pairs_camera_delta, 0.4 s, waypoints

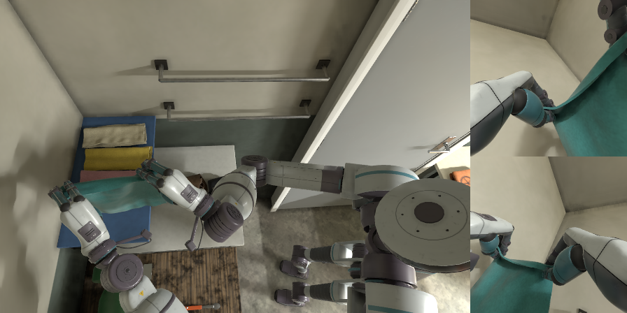R -242 41 745, -83 -37 41, -13 -60 -79, 0, tips 20 44 154, 27 61 154, 6 59 154. L -426 85 706, -71 -49 51, 11 63 77, 0, tips 21 -45 154, 33 -62 155, 6 -59 154. Base. Camera 2227, 8 -48 -87

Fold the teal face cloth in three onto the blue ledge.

R: position x=+1 y=-1 z=+0 rotation rx=-0.1 ry=+0.2 rz=-0.3 grip=+1 thumb thumb_x=+4 thumb_y=+29 thumb_z=-11 index index_x=+2 index_y=-19 index_z=-8 middle middle_x=+1 middle_y=-8 middle_z=-4 | L: position x=+2 y=-1 z=-1 rotation rx=+0.0 ry=-0.2 rz=-0.1 thumb thumb_x=+3 thumb_y=-32 thumb_z=-13 index index_x=-5 index_y=+19 index_z=-9 middle middle_x=+1 middle_y=+7 middle_z=-4 | base forward=+0 left=+0 turn_left=+0.0
